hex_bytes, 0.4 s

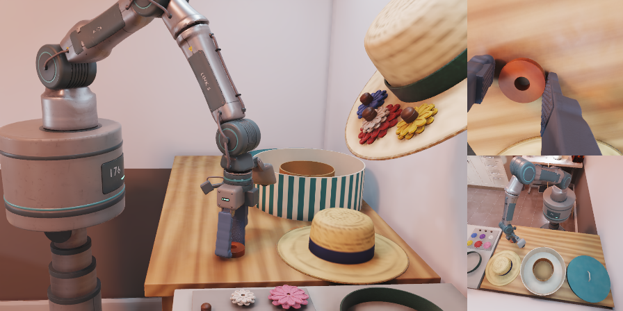R 14 455 958, 0 100 0, 44 0 90, 59. Base. Camera 467, 0 25 97, 100 -1 0

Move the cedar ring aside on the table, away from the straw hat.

82B81F7A3800800800870800800800
